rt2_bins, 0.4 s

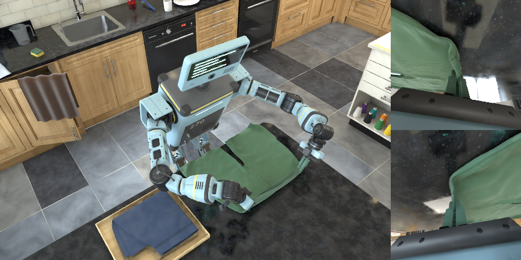R 608 -127 992, 3 55 -83, -100 0 -4, 3. L 614 200 994, 3 -55 -83, 100 -2 5, 3. Base. Camera 1156 -764 2229, -60 40 -69, 59 81 -4

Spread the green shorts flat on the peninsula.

0 159 126 119 128 135 129 247 160 128 119 128 134 129 254 128 128 128
